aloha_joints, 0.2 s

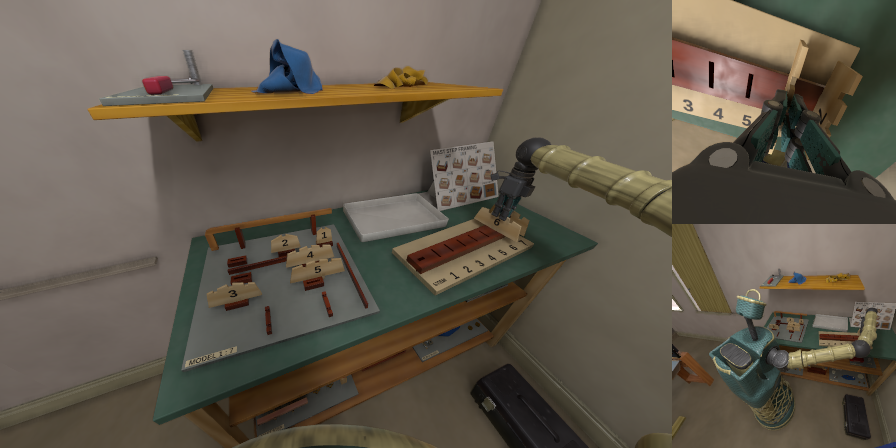R joints 107 56 70 64 -78 -90 -20, 860 -608 1026, -1 1 -100, 46 -89 -2, 6. Torso joints 620. Base. Head 1 36. Camera 138 1 1485, 81 2 -58, 2 -100 0
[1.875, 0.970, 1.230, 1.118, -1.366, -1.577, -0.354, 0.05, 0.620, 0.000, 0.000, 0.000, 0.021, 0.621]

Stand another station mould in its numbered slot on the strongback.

[1.858, 0.971, 1.246, 1.115, -1.372, -1.578, -0.355, 0.00, 0.619, 0.000, 0.000, 0.000, 0.020, 0.621]
